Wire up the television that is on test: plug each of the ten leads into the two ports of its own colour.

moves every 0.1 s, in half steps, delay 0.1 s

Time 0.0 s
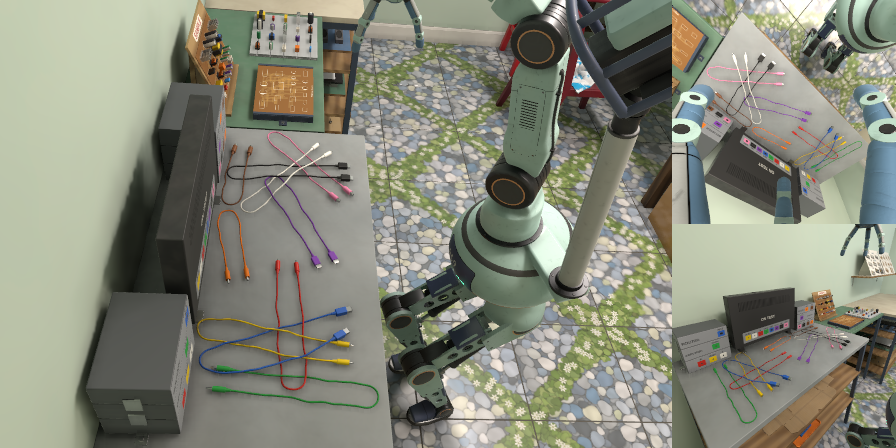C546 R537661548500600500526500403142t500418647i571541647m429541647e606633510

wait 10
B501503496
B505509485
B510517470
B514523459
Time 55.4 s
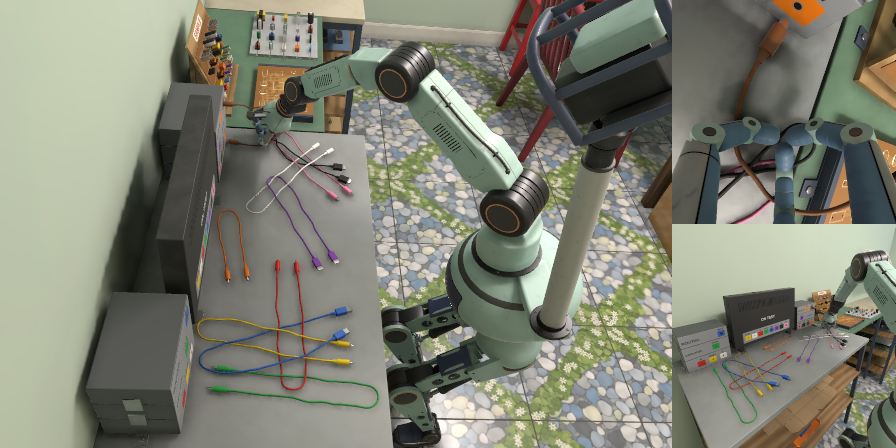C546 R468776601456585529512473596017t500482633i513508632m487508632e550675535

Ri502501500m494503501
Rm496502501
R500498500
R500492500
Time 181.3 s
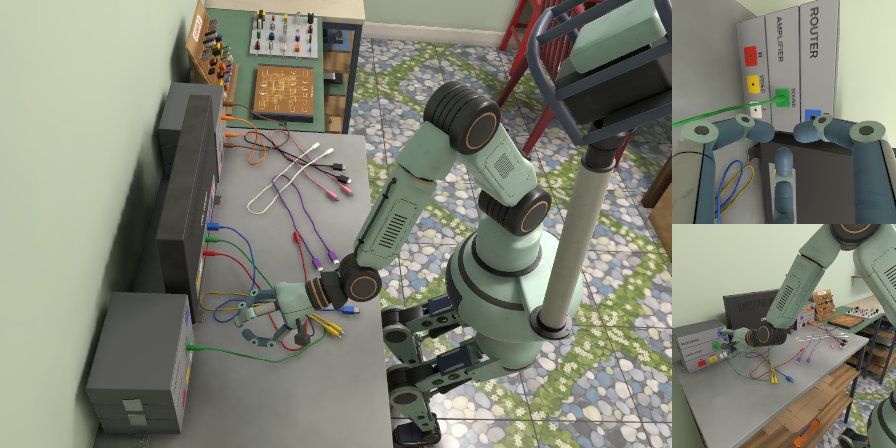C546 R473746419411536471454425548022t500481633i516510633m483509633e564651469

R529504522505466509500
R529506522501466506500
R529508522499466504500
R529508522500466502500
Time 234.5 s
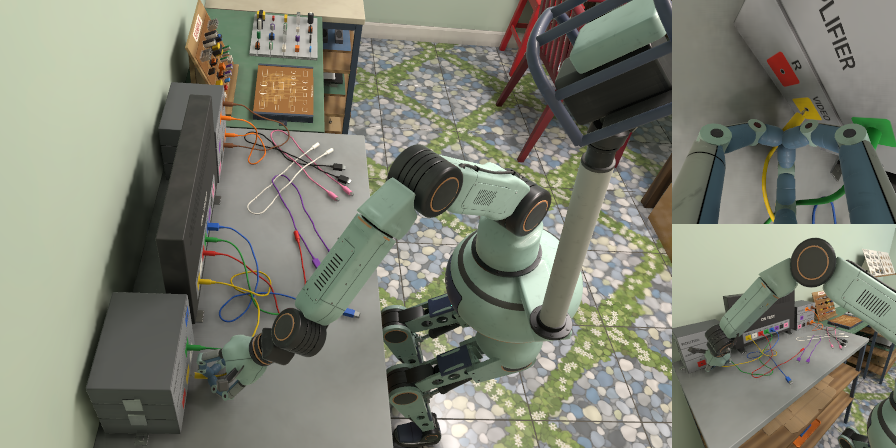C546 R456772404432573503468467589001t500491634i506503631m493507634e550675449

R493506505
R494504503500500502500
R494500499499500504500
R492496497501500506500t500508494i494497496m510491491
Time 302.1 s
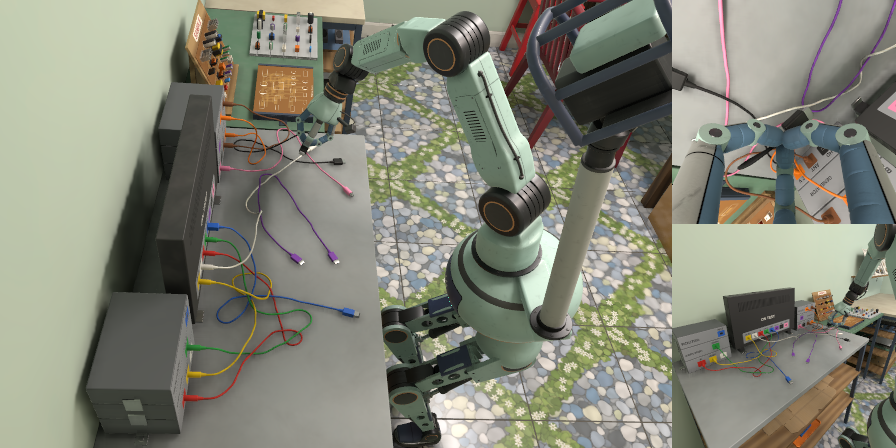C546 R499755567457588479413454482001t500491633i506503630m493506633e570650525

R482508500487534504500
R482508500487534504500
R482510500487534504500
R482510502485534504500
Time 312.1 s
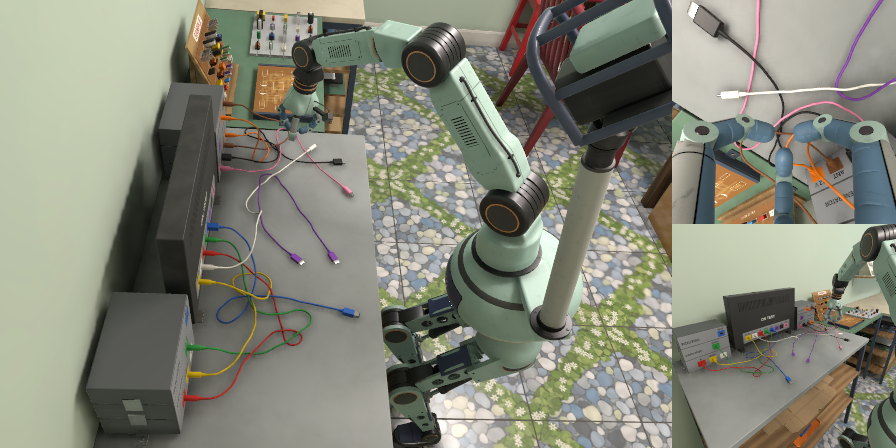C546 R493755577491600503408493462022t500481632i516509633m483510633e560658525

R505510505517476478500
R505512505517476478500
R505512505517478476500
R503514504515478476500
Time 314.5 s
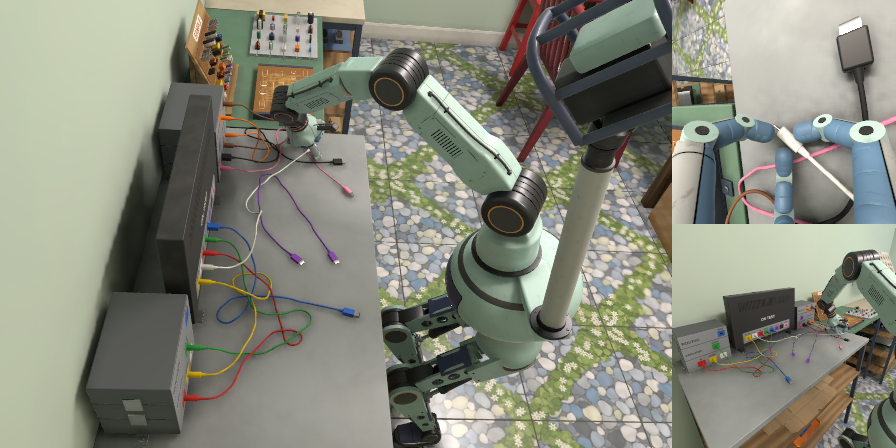C546 R506777592532585541448553433022t500481632i516509633m483509632e546674527

R488504484
R484502480
R483502478
R483502478m500503501
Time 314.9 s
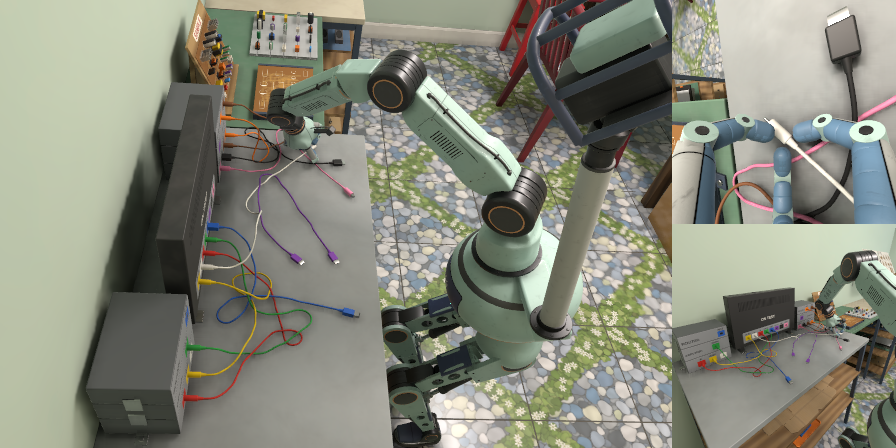C546 R504777588532585542448553433021t500481632i516509632m484508632e544675525

R484502480
R489496489
R498488498m500503502
R507490509m500503501
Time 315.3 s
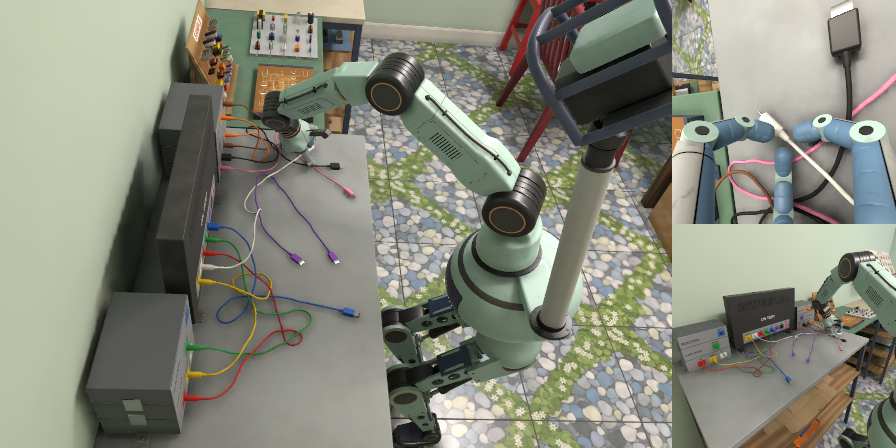C546 R502776586533585541448553433022t500481633i516509632m484510633e544675524

R514496516m500501500
R512504516m500499499
R507510509
R502512502
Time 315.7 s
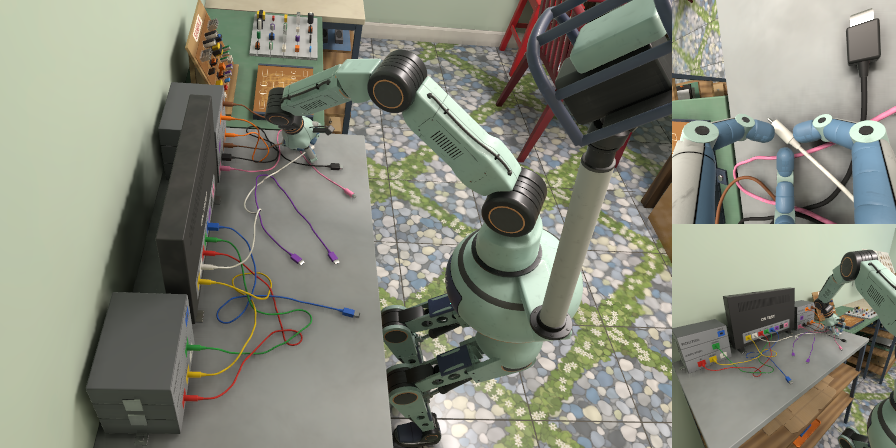C546 R504776588532585541448553433022t500481633i516509632m484510632e545675525

R500510500
R502508500m499500501
hold
Rm499501502
Ri501501501
Rm499502502
R500504500500512498500i501502501m499502502
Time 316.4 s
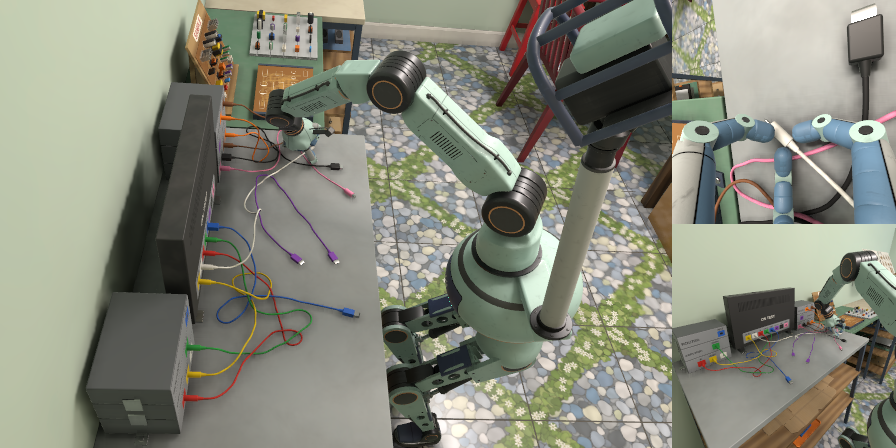C546 R504777588532585541448552433021t500481633i516509632m484508632e544675525

R498502500500522498500
R496504498502526500500i501502501m499502502
R494506497502528500500m498502503
R494506497500528500500
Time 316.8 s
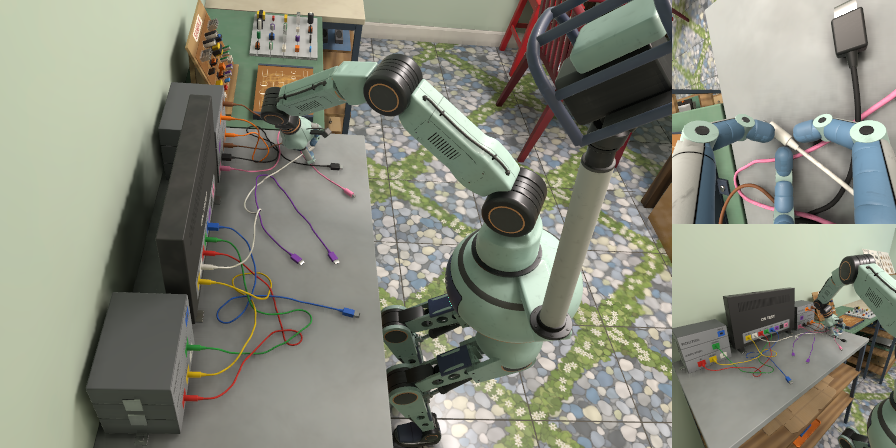C546 R503777588538585536438553442021t500481633i516509632m485509632e542680527

R494506497500524500500m497503503
R498506500500514498500
R500504500500506498500i500503502m496504503
Ri500504502m495504503
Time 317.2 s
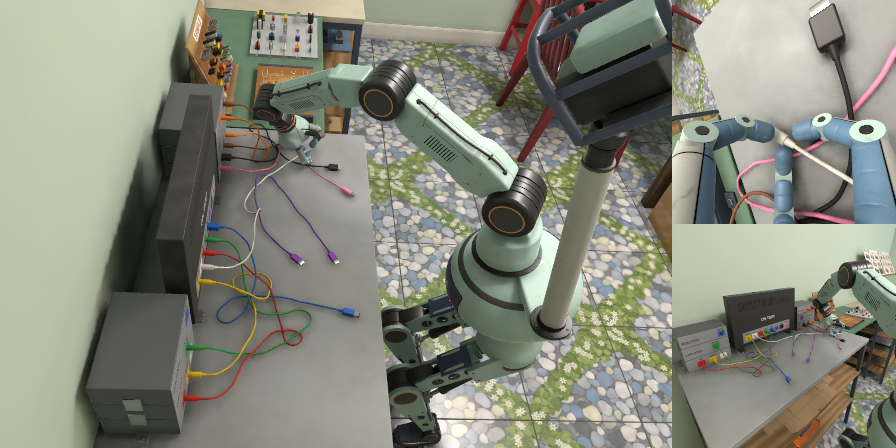C546 R503777587543585530430553451020t500481633i517508632m486508632e541683529

hold
hold
R496506499
R496504499t500505500i496499501m502499502
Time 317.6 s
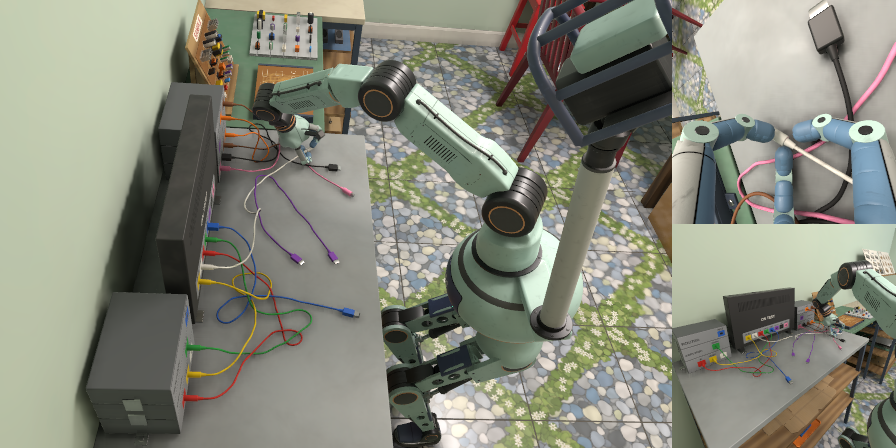C546 R503777587543585530430553452021t500481633i516509633m485509632e541683528

R496504499i496498500m504498500
Rt500505500i495498500m505498500
Rt500504500i495497499m506498499
Rt500499500i495498500m505499500
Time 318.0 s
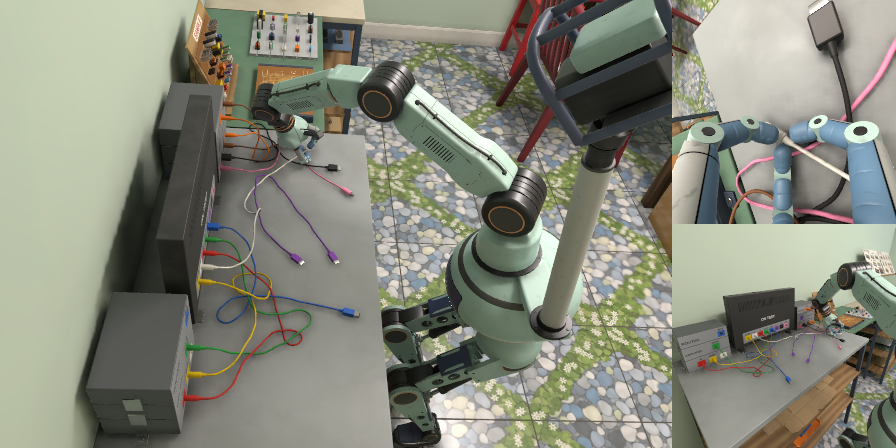C546 R502777587543585530430553452012t500486633i512507633m487506633e541684528

Ri495498500m501501500
Ri496498500
Rt500502499i498499498m503499498
Rt500505498i497498497m506498497
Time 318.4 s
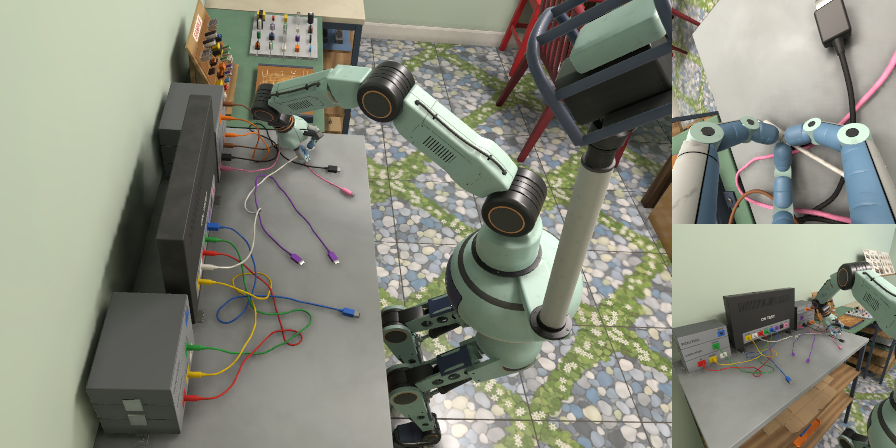C546 R502777587544585530430553452008t500485632i508504633m489505632e541684528

hold
hold
Ri496499497
hold
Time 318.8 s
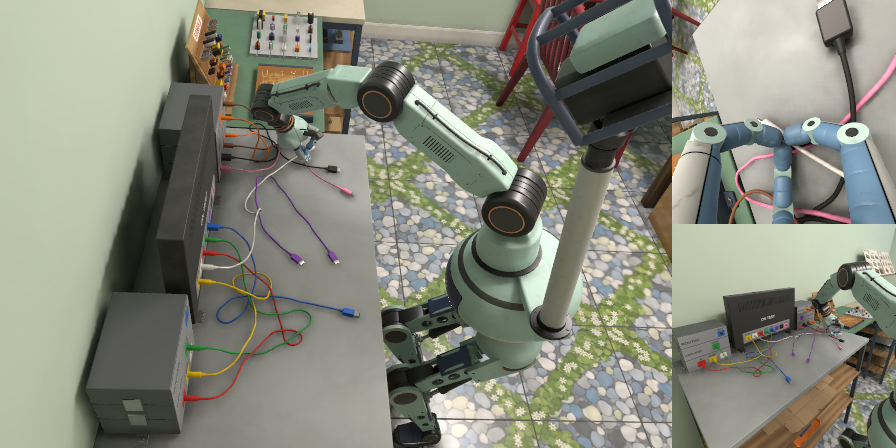C546 R502777587544585530430553452005t500489630i509504633m490505632e540684528

R502496500
R502488500
R500480500m506498497
R500474500i495499497
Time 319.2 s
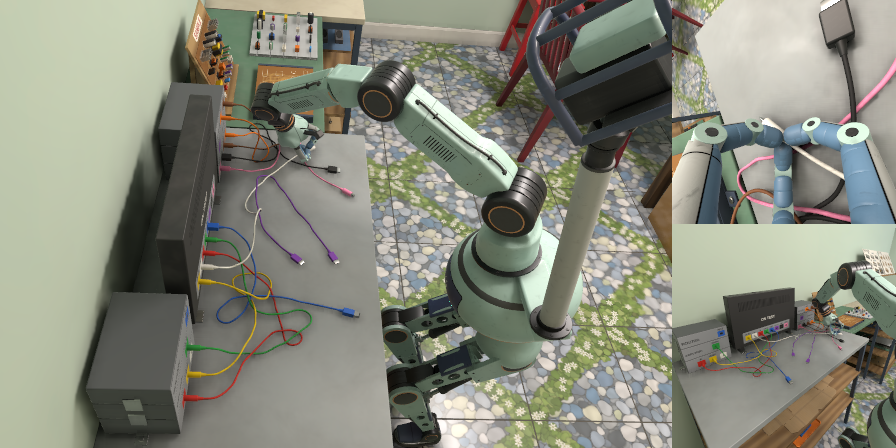C546 R502775587544585530430553452004t500490630i509504632m490504632e541682528

R500468500t500501500
R500462500
R500460500i495499497
R500462500
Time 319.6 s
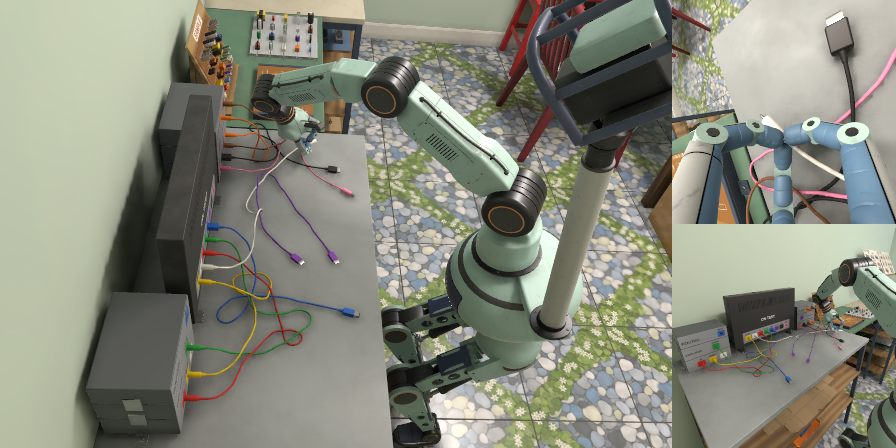C546 R502768587544585530430553452003t500491630i509503632m491504632e543679527

R500474500
hold
hold
hold
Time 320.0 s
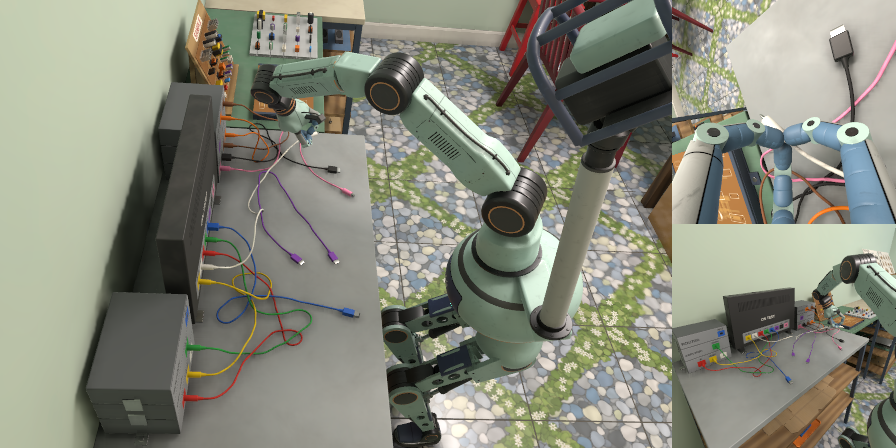C546 R502763587544585530430553452003t500491630i509503632m491504632e544677527

R499492490500512512500t500502500i492497495m508497495
R499484476501522522500t500505498i489495492m511495492
R503480458499526524500i488495492
R503484442497528526500m512495491
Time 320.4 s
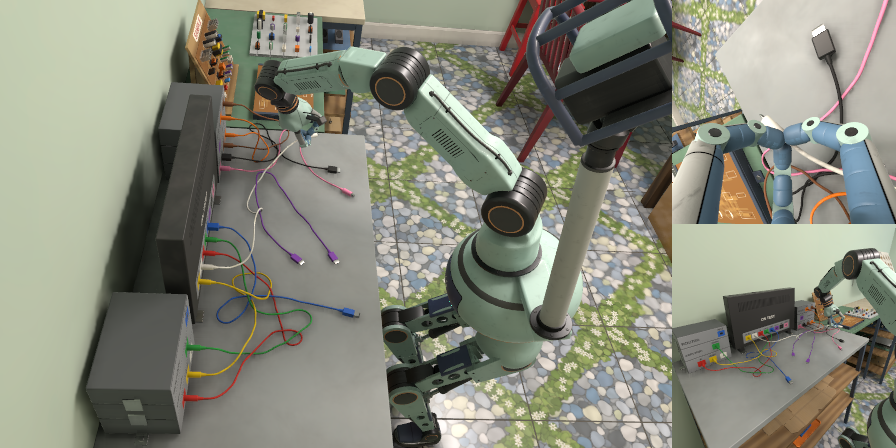C546 R502761581536590525418543462002t500493630i509503633m491504633e548670524

R501488432497528524500t500504498i488495491
R501490426495528524500
R502492424493528523500
R502492424491528521500
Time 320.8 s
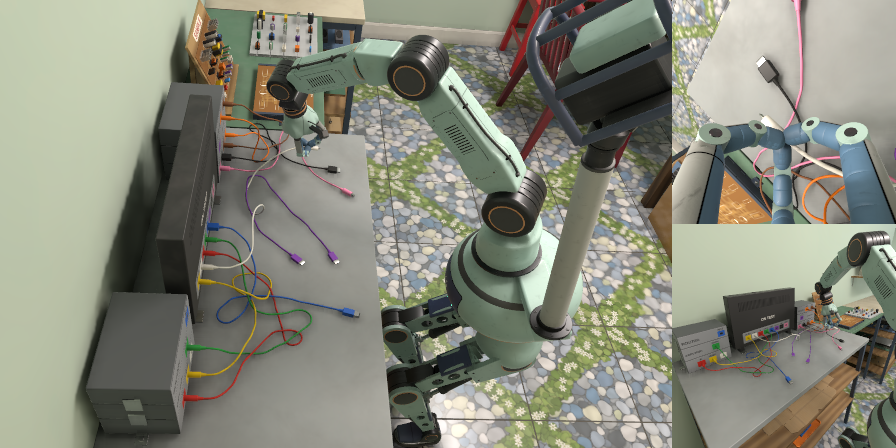C546 R503759565523596516406526480002t500493630i509503633m491503633e555659517

R500492421492530519500
R500494423492530519500
R500496421492530519500
R500496423492532517500
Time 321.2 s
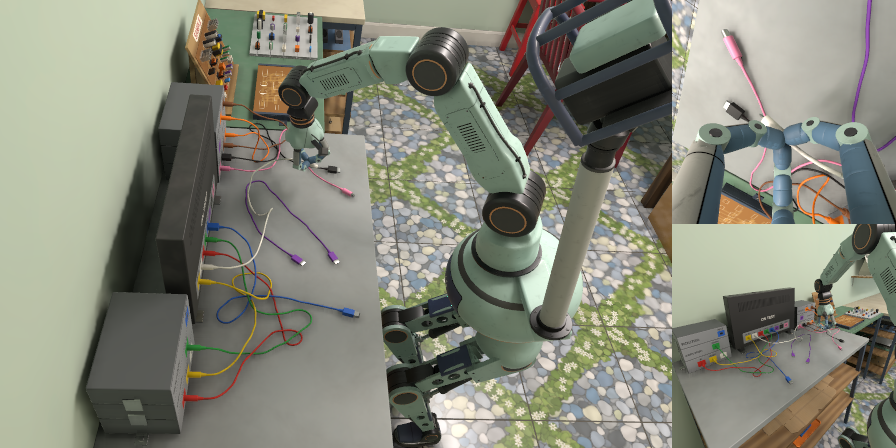C546 R502758547511599506401511501002t500493630i509503633m491503633e561651510

R499496425490532517500
R499498427488532517500
R499498431488532515500
R497498431490530515500
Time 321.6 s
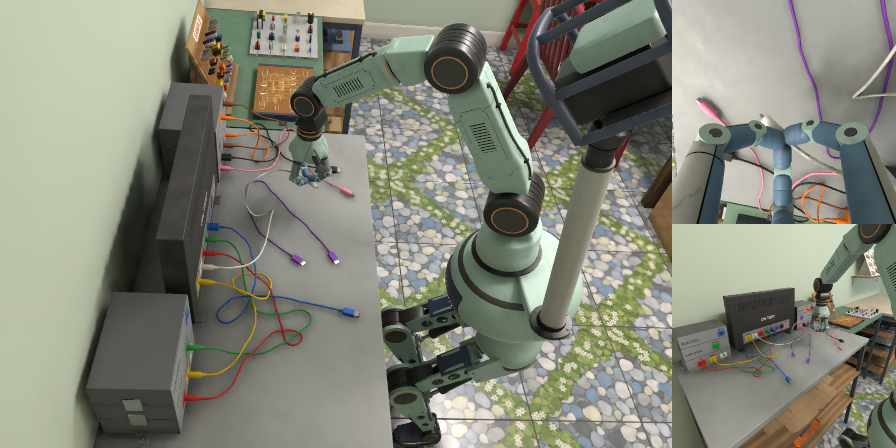C546 R502758529498600497404499528002t500493630i509503633m491503633e568646504

R496498433490530515500
R498498433488532513500
R496498435486532512500
R494498437487532510500
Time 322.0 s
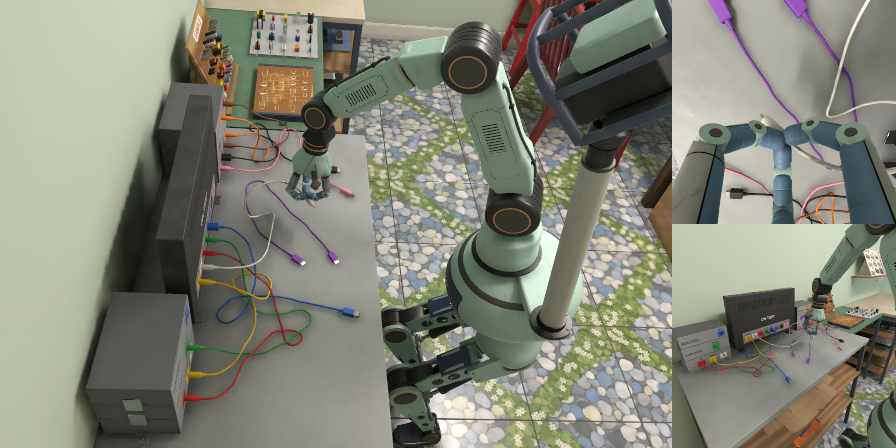C546 R501757516488599491413494548002t500493630i509503633m491503633e573642500

R496500437485532510500
R494500439485532510500
R493500441487534508500
R493498441485532508500
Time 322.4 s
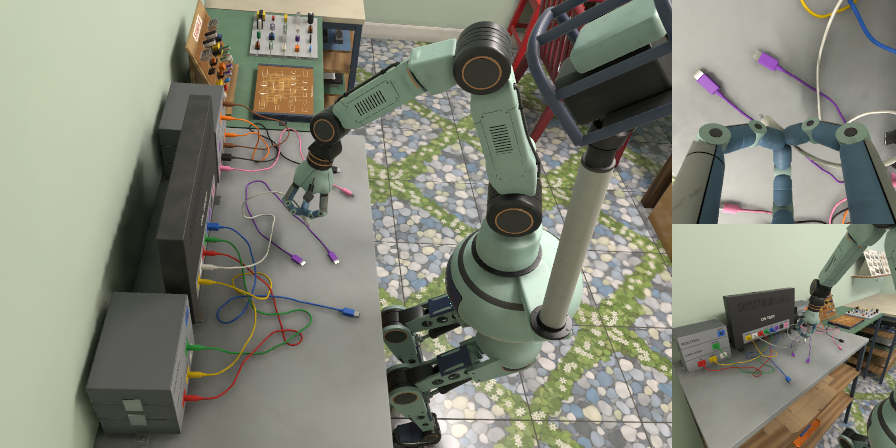C546 R499757502478596485428494569001t500493630i509503633m491503633e577640496

R491498442485532508500
R491500444485532506500
R491500444483532506500
R489500444483532506500
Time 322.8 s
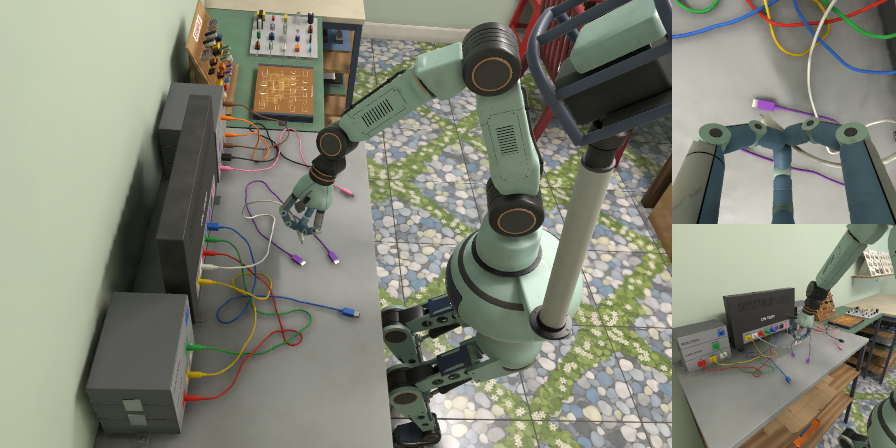C546 R497757489469593481448500585001t500493630i509503633m491503633e579639494

R489500446483532504500
R489502446483532504500
R486502448483532504500
R486500448483532504500
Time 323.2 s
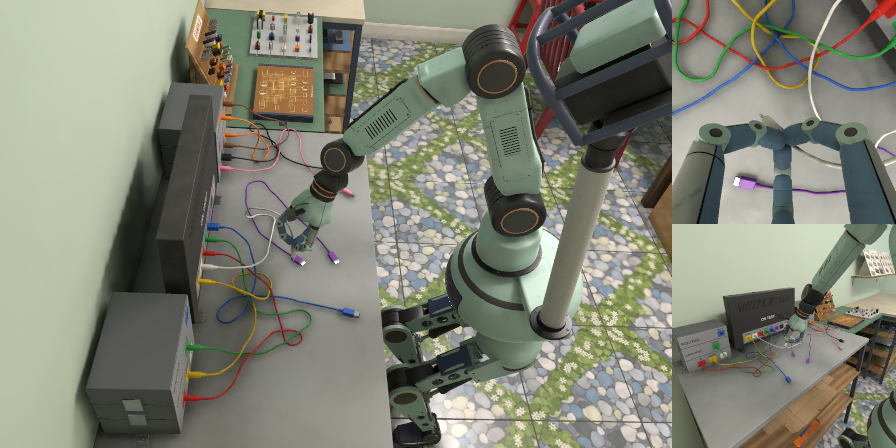C546 R494757476461589478474512596001t500493630i509503633m491503633e579639492

R484500450483532504500
R484500452482532502500
R482502451482532502500
R482502451484532502500
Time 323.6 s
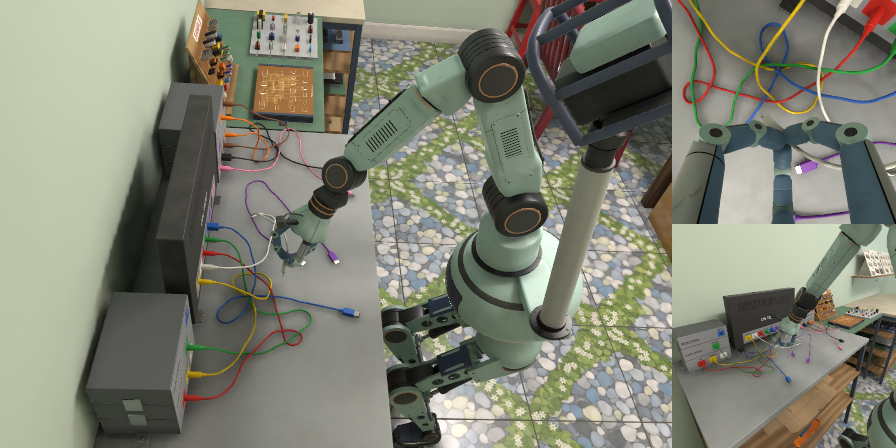C546 R491758466455586477495523597001t500493630i509503633m491503633e577640489

R482502451484532502500
R480500451482532502500
R478500453482530502500
R478502453482530502500
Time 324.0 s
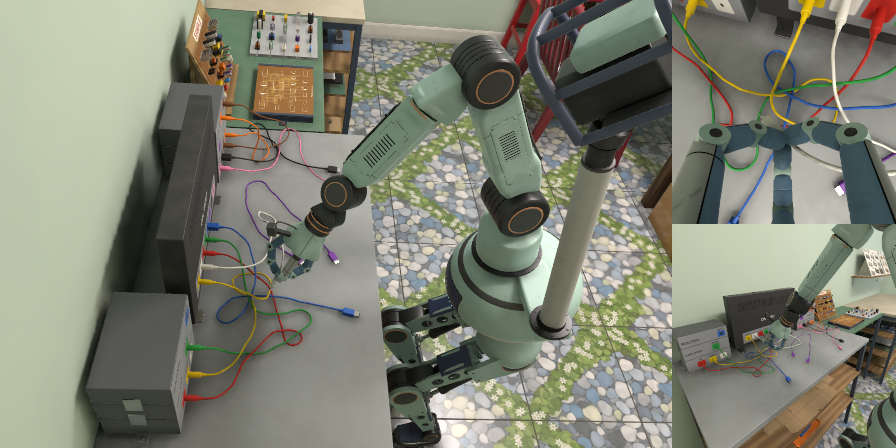C546 R486758456449583478518535592001t500493630i509503633m491503633e574642486

R476502453482532502500
R476502453484532502500
R474502454484532502500
R475504457482532500500
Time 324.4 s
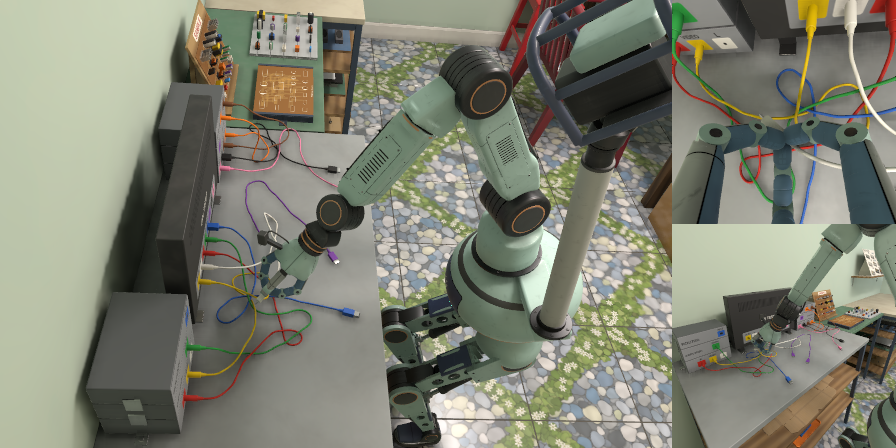C546 R481759445443580481539547579001t500493630i509503633m491503633e570645481

R474504454482532502500
R472506454482532502500
R471506456482532502500
R471508458484532502500
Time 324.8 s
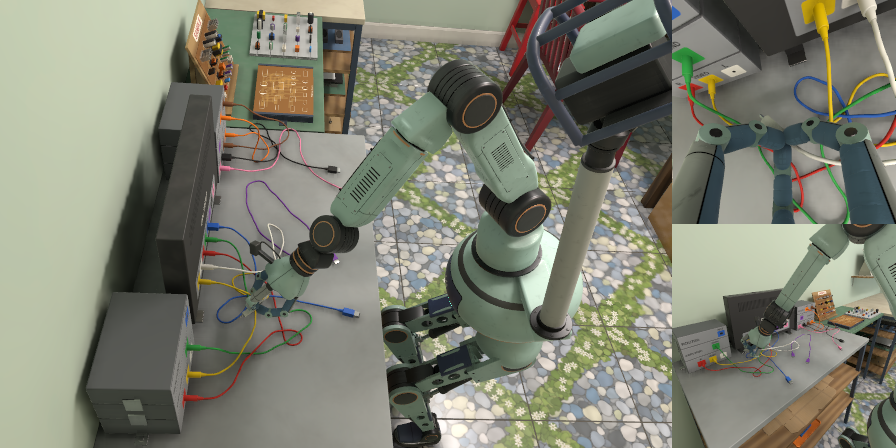C546 R474761435438577485558558557001t500493630i509503633m491503633e565649475

R471510458484530502500
R471512458482530502500
R469514462482532502500
R469516462484532502500
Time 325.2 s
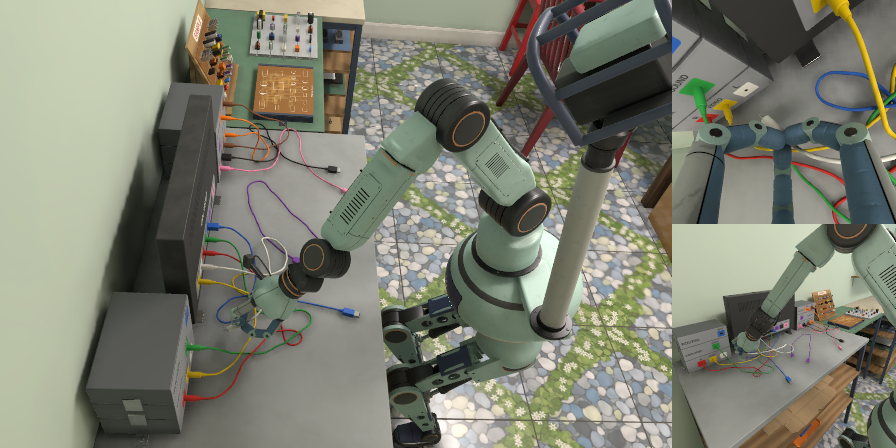C546 R468763427435575489568564537001t500493630i509503633m491503633e559655468

R468518464483532504500
R468522466481532504500
R470528470484532502500
R473530474486530502500
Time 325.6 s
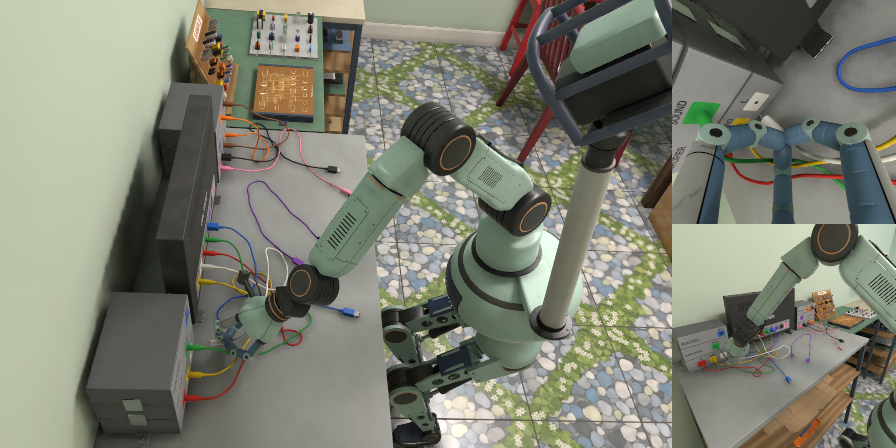C546 R461769419433574496573567510001t500493630i509503633m491503633e554663460

R484520486492518501500
hold
R500500500498500502500
R500500500
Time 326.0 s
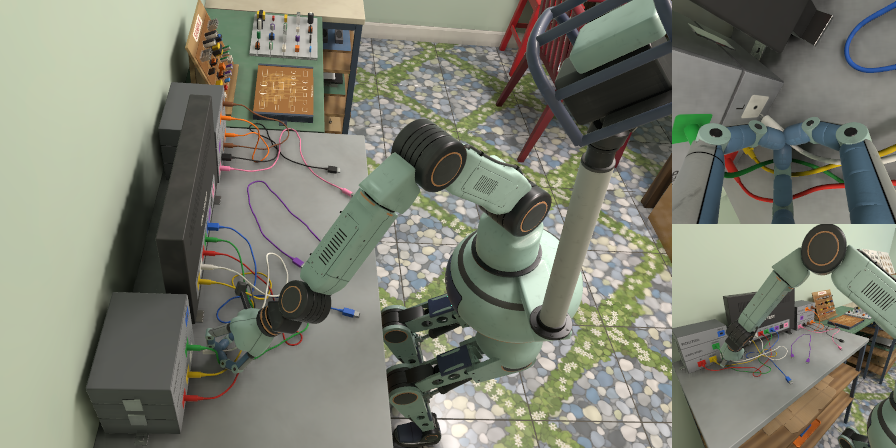C546 R459771418432573499573568501001t500493630i509503633m491503633e552667458

hold
hold
hold
hold
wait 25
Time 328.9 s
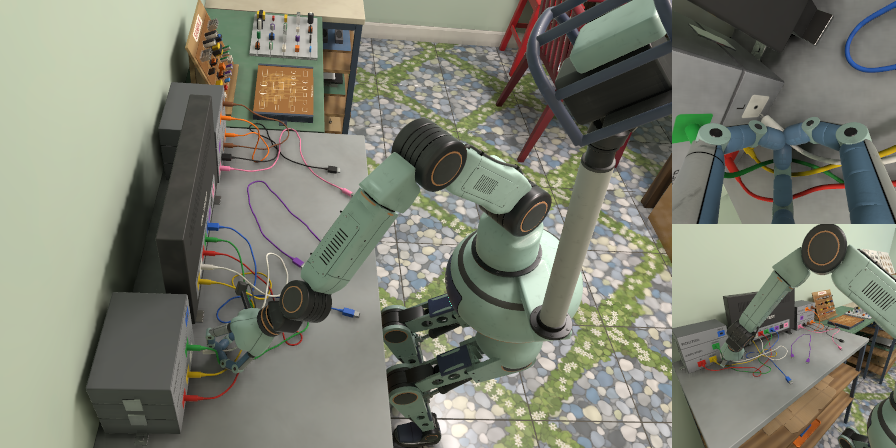C546 R459771418432573498573568501001t500493630i509503633m491503633e552667458

hold
hold
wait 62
R490502501502502498500
R482502502502504498500
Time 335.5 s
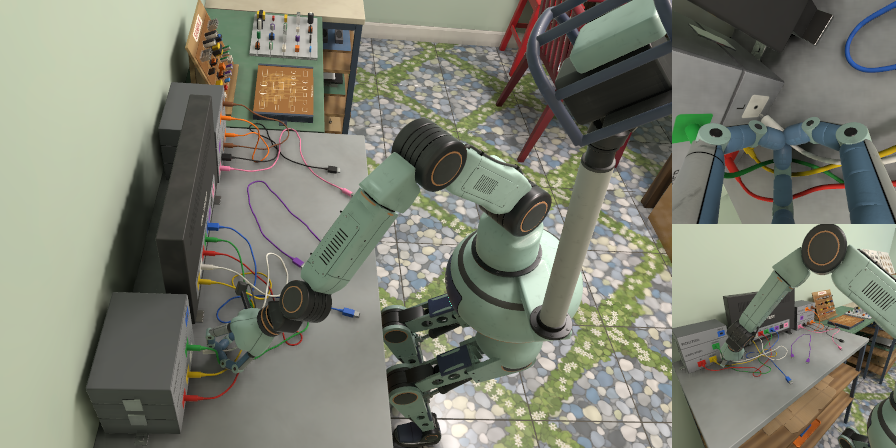C546 R459771418432573498573568501001t500493630i509503633m491503633e551667458

R484504500
R490506499
R492508497
R493506495
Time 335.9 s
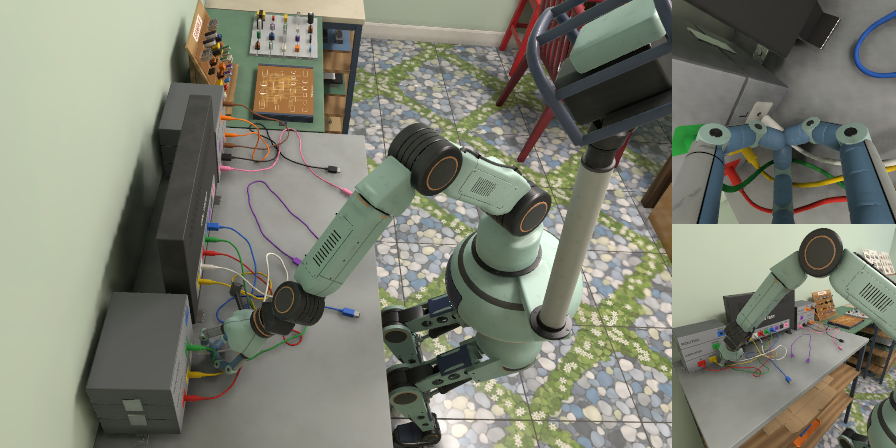C546 R456772418432574500574568501001t500493630i509503633m491503633e550670457

R495502495502500502500
R494500497501500504500
R490496499499500508500
R490494499499500508500
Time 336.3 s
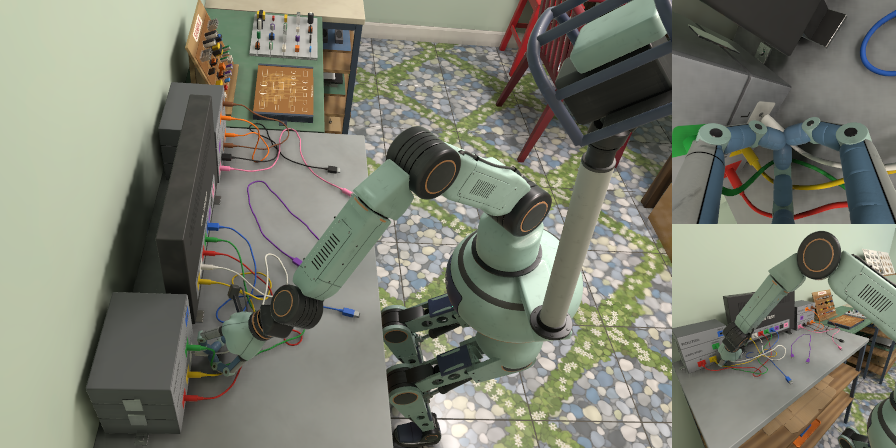C546 R455772417431572500572569501001t500493629i509503633m491504633e550670456

R492496499
R494498499502500502500
hold
hold
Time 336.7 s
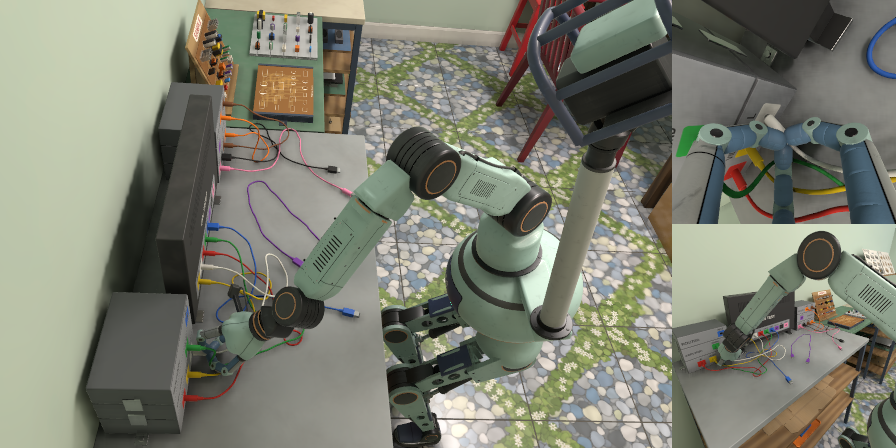C546 R454771417429570501570571501001t500493629i509504633m491504633e550670456

hold
hold
hold
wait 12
R492502501499500508500t500507496i483492486m516491487
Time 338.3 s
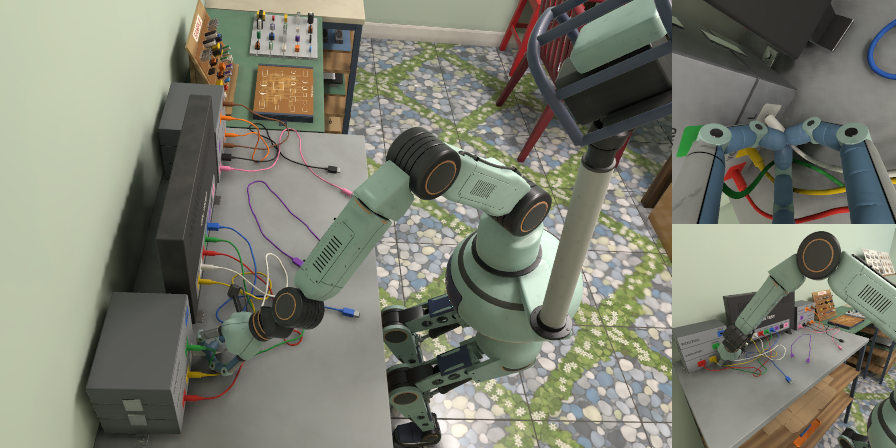C546 R454771417429570501570571501001t500493629i509504633m491504633e550670456

R488502500498500512500t500508494i481491484m518491484
R482502498500500512500i481490484
R478500499501500510500m518490484
R478500499
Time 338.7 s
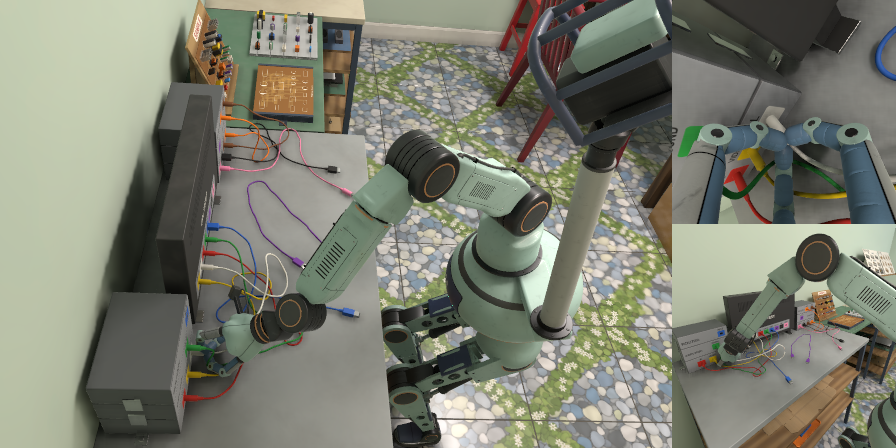C546 R453772417423564500564577501001t500495628i509505633m492505632e549672455

R474500501
R474502499
R474502499
hold
hold
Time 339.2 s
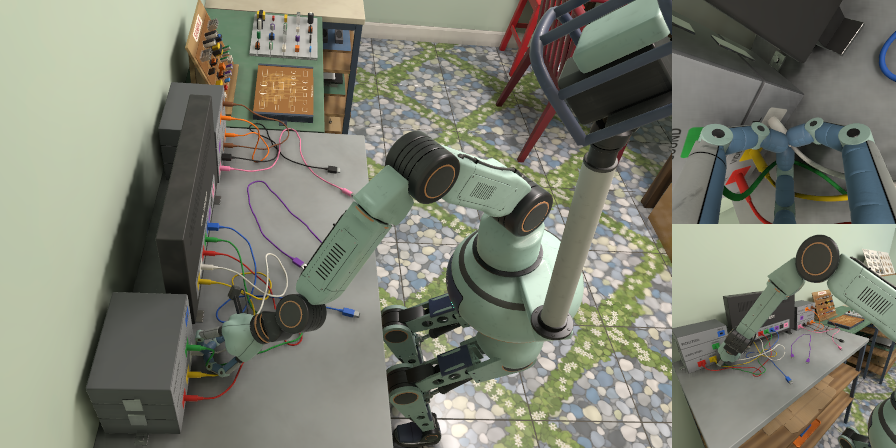C546 R452771417423564500564577501001t500496628i509506632m492506632e549672455

R486502500t500503499i484490489m515490490
R496502499t500501500i487492492m512492492
R500502500t500500501i489493494m510493494
R502502500t500499501i491495494m508494494
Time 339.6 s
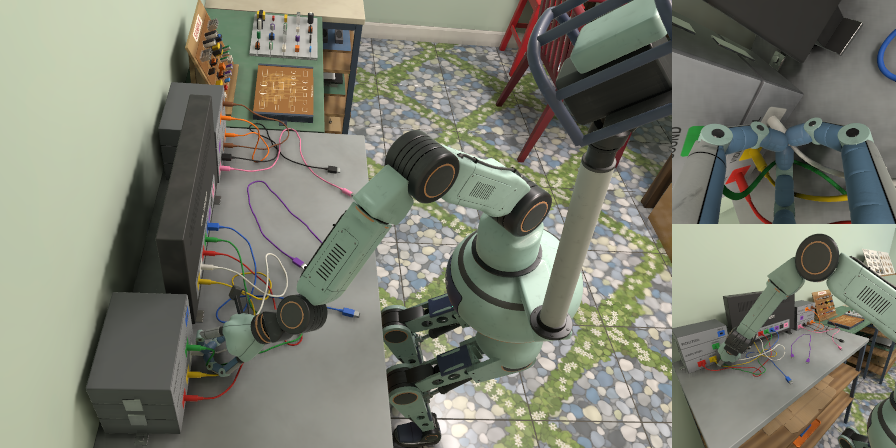C546 R453772417423564500564577501001t500494629i509504633m492505633e549671455

R502500500t500497502i495498496m505497496
R502500500t500492502i502503498m498502498
R504500501t500489503i507506500m493505500
R506498499t500490502i508507500m492506500
